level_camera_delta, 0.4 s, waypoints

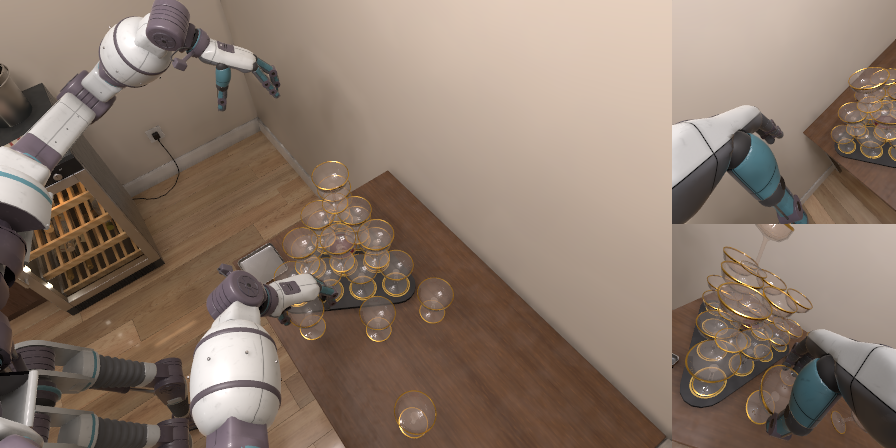R -177 962 440, 2 100 -1, 88 -1 47, 79, tips 21 8 153, 30 107 155, 5 107 155. L -306 717 926, 0 100 0, -96 0 -29, 119, tips 21 13 152, 30 -130 154, 6 -130 154. Camera 1123, -9 81 58, 99 11 0

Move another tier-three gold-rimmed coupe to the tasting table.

R501536499500501500485t500512500i500491500m500495500 L500500499
